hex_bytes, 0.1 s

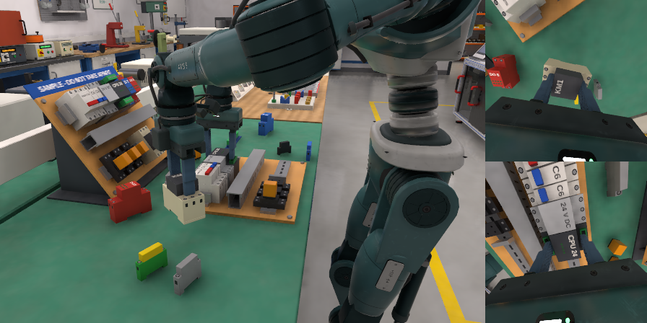R -59 339 910, 0 100 0, -97 0 24, 54. L -114 295 629, 0 100 0, 58 0 -82, 45. Base. Camera 420, 0 37 93, 100 0 0

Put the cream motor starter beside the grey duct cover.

7FB8067C08008008007548D17CF7547FF800799AE9800800800
